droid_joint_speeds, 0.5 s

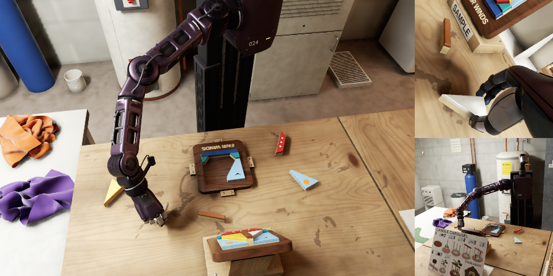R joints 69 74 -100 47 145 -42 -67, 458 -566 42, 0 0 -100, 98 22 0, 25, tips 12 20 104, 21 59 106, 5 56 105, -8 34 51, -17 32 46. Torso joints 719. Base. Camera 858 -613 874, -55 30 -78, 47 88 0

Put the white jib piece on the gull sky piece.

[0.14, 0.08, 0.00, 0.11, -0.20, -0.05, 0.16, 0.87, 0.000, 0.002, 0.000, -0.001, -0.003, 0.000, 0.000, -0.001, -0.002, 0.000, 0.002, -0.004, -0.001, 0.002, -0.003, 0.000, 0.000, 0.000, 0.000]
